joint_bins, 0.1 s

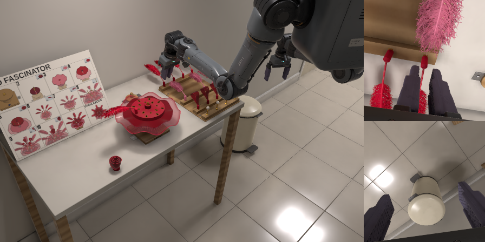R joints 16 -4 -15 74 5 -90 10, 509 -126 822, 0 0 -100, 0 100 0, 94. L joints 11 6 23 88 4 -86 3, 504 468 887, 21 12 -97, -51 86 0, 17. Torso joints 539. Base. Camera -804 737 1703, 75 -21 -63, -23 -97 5

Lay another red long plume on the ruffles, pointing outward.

128 128 128 128 128 128 128 255 128 128 128 126 128 130 128 47 128 128 128 128
